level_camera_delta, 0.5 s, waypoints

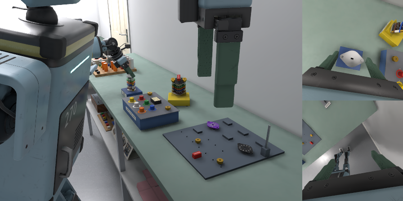R 78 106 325, 0 100 0, -2 0 -100, 110. L -139 407 1439, 47 86 19, 39 -1 -92, 84. Base. Camera 547, -2 37 93, 100 4 0

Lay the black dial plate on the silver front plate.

R500500500 L496459469500500500503 B500500500
